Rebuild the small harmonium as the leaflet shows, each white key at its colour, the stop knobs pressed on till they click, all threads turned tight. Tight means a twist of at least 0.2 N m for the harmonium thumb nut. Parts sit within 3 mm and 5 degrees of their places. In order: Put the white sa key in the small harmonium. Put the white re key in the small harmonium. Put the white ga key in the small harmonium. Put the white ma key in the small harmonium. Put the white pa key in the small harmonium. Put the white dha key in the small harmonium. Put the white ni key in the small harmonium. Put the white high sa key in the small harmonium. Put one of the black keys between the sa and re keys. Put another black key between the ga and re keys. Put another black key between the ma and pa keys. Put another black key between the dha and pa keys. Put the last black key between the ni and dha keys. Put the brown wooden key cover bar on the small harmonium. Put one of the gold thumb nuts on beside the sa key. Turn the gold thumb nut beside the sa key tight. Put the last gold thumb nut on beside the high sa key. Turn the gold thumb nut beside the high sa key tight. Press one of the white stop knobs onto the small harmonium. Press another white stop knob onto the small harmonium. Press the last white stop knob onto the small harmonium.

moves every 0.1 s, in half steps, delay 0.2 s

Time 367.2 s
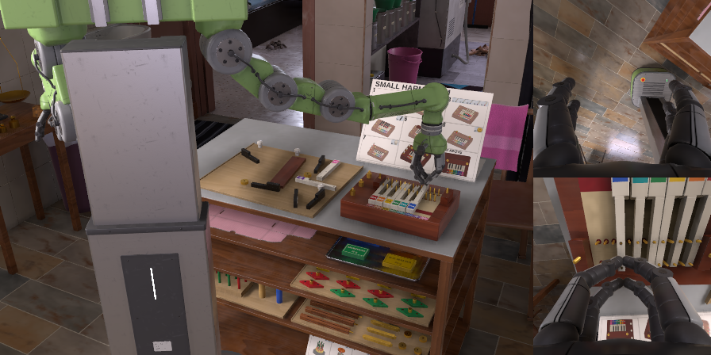C526 R613701648500600500415500552000t519495647i518507647m482508647r482495647e539630627 L334671686500600500600500501126t518574647i518426647m482426647r482574647e365635621

R499516498t500503498i500494497r500505498
R499514498t500506497i500491496m500493497r500508497
R499510498t500516491i500476487m500478488r500522487
R496506498t500526484i500464475m500465477r500535475
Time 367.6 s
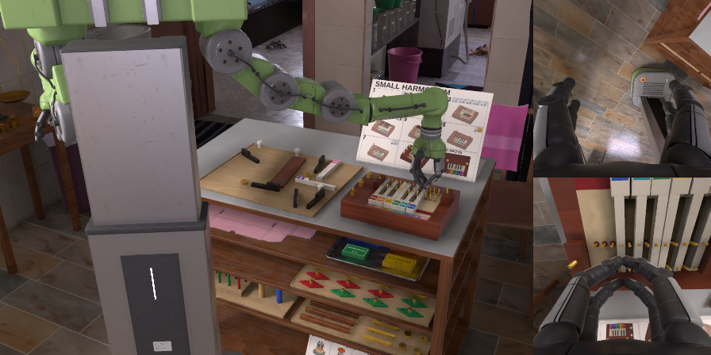C526 R613705648500600500415500552000t519495647i518507647m482508647r482495647e539630627 L333671686500600500600500501126t518574647i518426647m482426647r482574647e365635621

Rt500528482i500461472m500463474r500537472
Rr500536473
hold
R499500498t500524484i500464475m500466477r500534475
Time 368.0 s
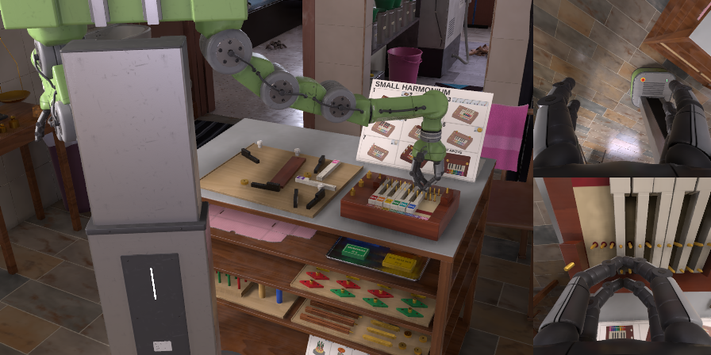C526 R613707648500600500415500552000t519497646i518506646m482506646r482497646e539630627 L333671686500600500600500501126t518574647i518426647m482426647r482574647e365635621

Rt500518489i500472483m500475484r500526483
Rt500511493i500482490m500484491r500516490
Rt500504496i500491495m500493496r500507495
Rt500502497i500495496m500496497r500504496
Rt500493499i500505499m500505499r500494499
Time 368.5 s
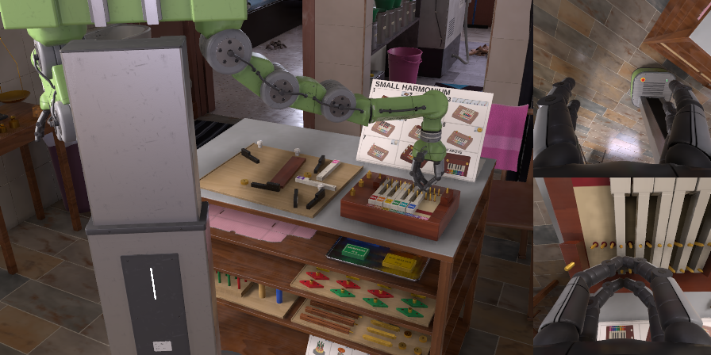C526 R613707648500600500415500552000t519495646i518506646m482507646r482496646e540630627 L333671686500600500600500501126t518574647i518426647m482426647r482574647e365635621

Rt500485501i500515501m500513501r500484501
Rt500484501i500517502m500515502r500482502
Rt500489501i500513502m500511502r500487502
Rt500497501i500505501m500505501
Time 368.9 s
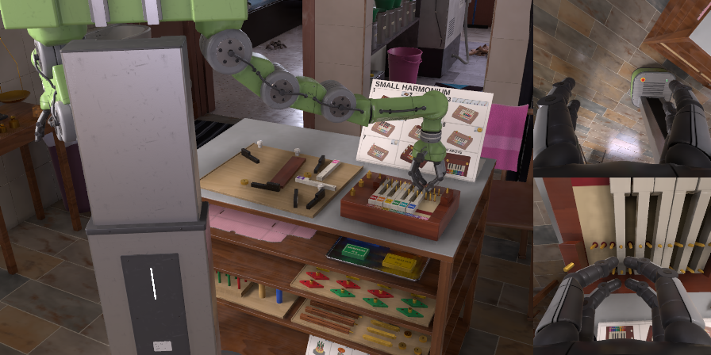C526 R613707648500600500415500552012t519485646i518513646m482514645r482487645e540630627 L333671686500600500600500501126t518574647i518426647m482426647r482574647e365635621

Ri500502500m500501500r500499500
R496496498t500501500i500501500m500499500r500501500
Rt500501500
R499494498t500501500i500500501
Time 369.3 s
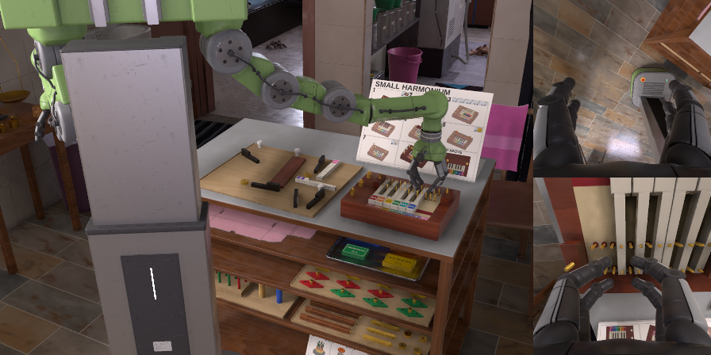C526 R613707648500600500415500552025t519478647i518520646m482521647r482479647e540630627 L333671686500600500600500501126t518574647i518426647m482426647r482574647e365635621

R499490498i500499500m500499500r500501500
R499486498t500501500i500499500
R498482497m500499500
R496482498t500501500m500499500r500501500
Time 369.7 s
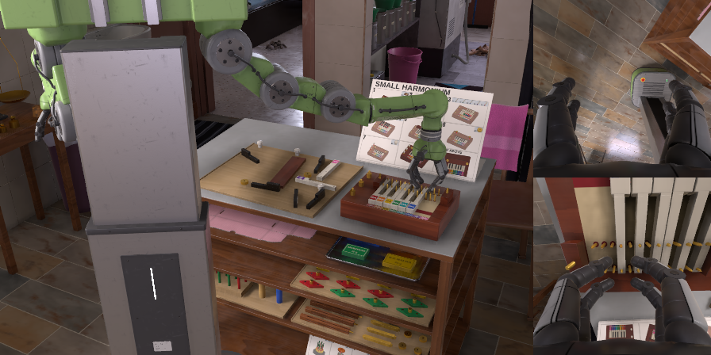C526 R613706648500600500415500552024t519479647i518520647m482520647r482480647e539630627 L333671686500600500600500501126t518574647i518426647m482426647r482574647e365635621

R497488499
R499494498
hold
hold
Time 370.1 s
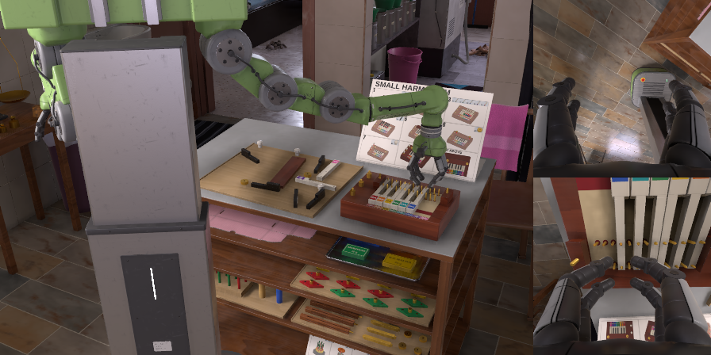C526 R613703648500600500415500552023t519480647i518520647m482519647r482481647e539631627 L333671686500600500600500501126t518574647i518426647m482426647r482574647e365635621

R497496499
R488484503500506500500t500494500i500506500m500506500r500494500
R473472510500514500500
R447466525500528500500
R422466537500542500500r500497500
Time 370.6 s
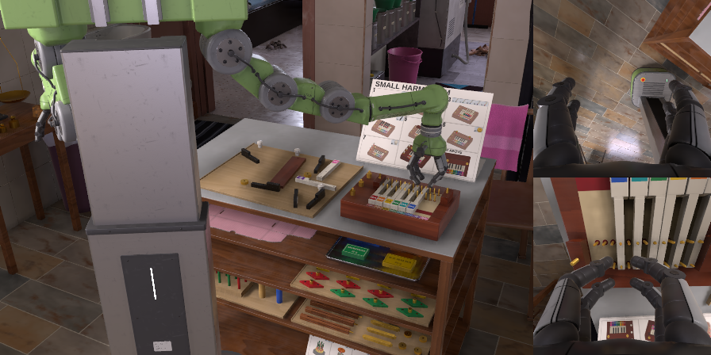C526 R612702648500600500416500554025t519480647i518520647m482520647r482480647e538631627 L334671686500600500600500501126t518574647i518426647m482426647r482574647e365635621

R402472548501552502500
R394480553501558502500
R392490557499560503500
R392498557499562503500
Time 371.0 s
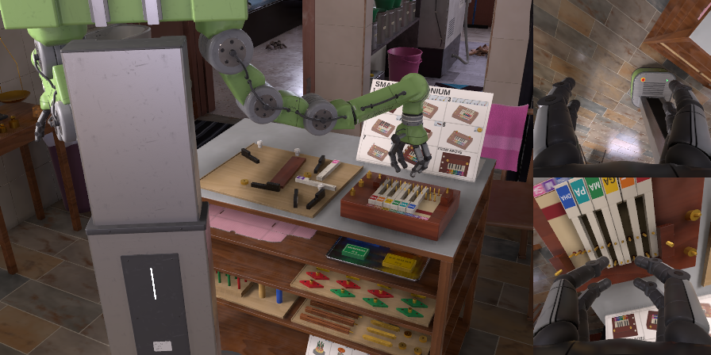C526 R598695656501600500434501575035t519475647i518526647m482525647r482475647e525641629 L333671686500600500600500501126t518574647i518426647m482426647r482574647e365635621

R391506556499562503500
R391514556501560502500
R391524556501560502500
R391534556501560504500
